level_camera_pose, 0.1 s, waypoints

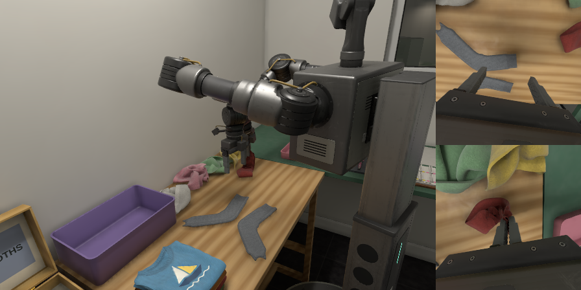R 127 568 1300, 14 96 24, 49 -27 83, 6. L 49 500 1023, 0 100 0, 69 0 72, 90. Base. Camera 662, -2 37 93, 100 4 0
R532642575514596524549473583006 L512625506500600500569500572090 B500500500

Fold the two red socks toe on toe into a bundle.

R531643572513595528542469585006 L513625506
